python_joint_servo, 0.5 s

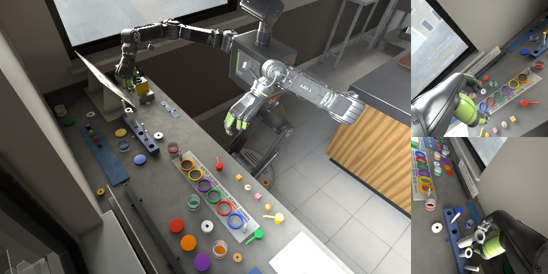R joints 102 40 -87 68 104 -67 -16, 619 -208 266, 1 0 -100, 72 69 1, 18, tips 16 29 124, 24 62 125, 6 62 125, -10 41 57, -22 41 52. L joints 141 72 -106 113 93 -86 40, 425 328 348, -1 0 -100, -100 0 1, 58, tips 15 -11 124, 24 -83 125, 7 -83 125, -10 -40 66, -22 -39 60. Torso joints 457. Base. Camera 872 785 962, -38 -57 -73, -83 55 1
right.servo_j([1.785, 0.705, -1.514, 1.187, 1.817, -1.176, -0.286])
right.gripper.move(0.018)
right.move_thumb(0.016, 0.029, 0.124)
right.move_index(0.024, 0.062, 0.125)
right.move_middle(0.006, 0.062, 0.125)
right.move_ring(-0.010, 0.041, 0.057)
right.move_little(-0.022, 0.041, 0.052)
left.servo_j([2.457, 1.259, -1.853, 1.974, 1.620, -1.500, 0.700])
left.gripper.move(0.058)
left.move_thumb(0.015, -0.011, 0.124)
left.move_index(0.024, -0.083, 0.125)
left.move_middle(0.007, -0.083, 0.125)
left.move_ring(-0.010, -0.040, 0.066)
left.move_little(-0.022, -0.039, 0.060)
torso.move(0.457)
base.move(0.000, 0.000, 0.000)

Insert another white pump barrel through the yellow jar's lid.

right.servo_j([1.772, 0.994, -1.483, 1.316, 1.872, -1.230, -0.437])
right.gripper.move(0.003)
right.move_thumb(0.016, 0.036, 0.122)
right.move_index(0.023, 0.057, 0.124)
right.move_middle(0.006, 0.058, 0.123)
right.move_ring(-0.010, 0.044, 0.056)
right.move_little(-0.021, 0.041, 0.052)
left.servo_j([2.454, 1.261, -1.854, 1.975, 1.618, -1.498, 0.699])
left.move_middle(0.007, -0.082, 0.125)
left.move_little(-0.021, -0.039, 0.060)
